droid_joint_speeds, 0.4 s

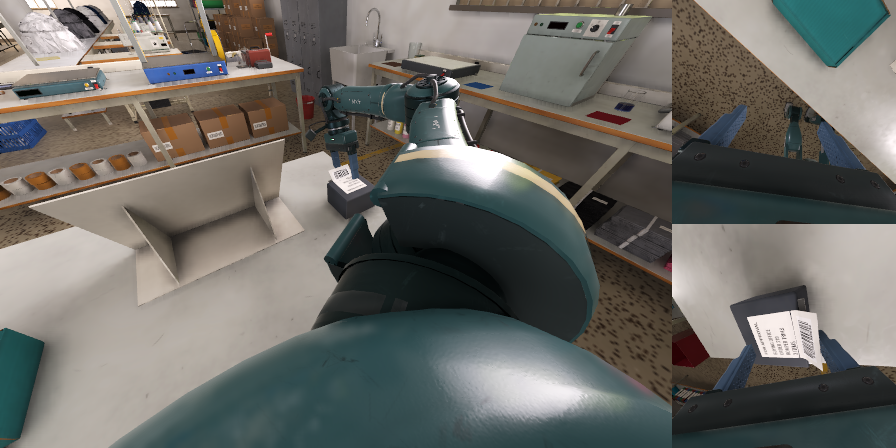R joints 112 80 -126 61 -78 100 -83, 327 -625 903, -30 15 -94, 83 -45 -34, 84. L joints 125 58 -101 101 -68 104 44, 421 291 1108, 0 0 -100, 0 -100 0, 100. Torso joints 356. Base. Head -62 45. Camera 68 -72 1286, 33 -62 -71, -88 -47 0

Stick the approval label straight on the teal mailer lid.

[-0.02, -0.02, 0.02, -0.04, 0.00, -0.07, -0.02, 0.73, 0.00, 0.00, 0.00, 0.00, 0.00, 0.00, 0.00, 0.09, 0.000, 0.000, 0.000, 0.000, 0.00, 0.00]
